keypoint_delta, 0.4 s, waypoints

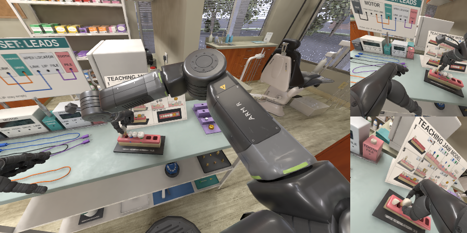R -228 397 361, -1 100 -3, 6 3 100, 10, tips 15 29 124, 15 62 125, 7 45 63, -10 42 56, -22 41 51. L -369 340 146, 58 71 41, 58 0 -81, 96, tips 15 12 123, 21 -106 124, 4 -106 125, -13 -107 122, -28 -104 102. Base. Head -21 39. Camera 512, 1 66 75, 100 -2 0

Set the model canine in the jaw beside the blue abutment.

R501523503499499505498500486t501517495i502485495m500500500r499499501l500500500 L500500500500500500500500500 B500500500
